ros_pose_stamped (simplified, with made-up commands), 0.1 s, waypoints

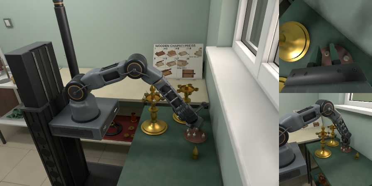R 659 148 51, 40 52 -76, 79 -61 0, 26. Base. Camera 579 -804 757, -22 85 -47, 97 22 -6
pose: {position: {x: 0.6592, y: 0.1477, z: 0.0507}, orientation: {x: -0.842, y: -0.412, z: -0.313, w: 0.154}}
gripper: {position: 0.0262}
base: {forward: 0.0000, left: 0.0000, turn_left: 0.000}

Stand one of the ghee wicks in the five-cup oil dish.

pose: {position: {x: 0.6594, y: 0.1477, z: 0.0416}, orientation: {x: -0.842, y: -0.412, z: -0.313, w: 0.154}}
base: {forward: 0.0002, left: 0.0000, turn_left: 0.001}
